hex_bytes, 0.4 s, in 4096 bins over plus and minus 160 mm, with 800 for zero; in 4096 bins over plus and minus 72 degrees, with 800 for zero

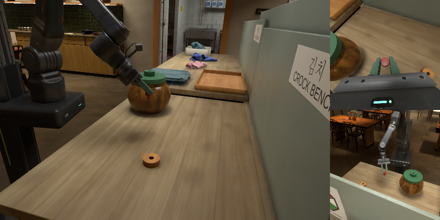R -56 252 794, 65 73 22, 31 1 -95, 24. Camera 435, 1 39 92, 100 -4 0

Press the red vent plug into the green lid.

9FF37375D8F48126E4FFF
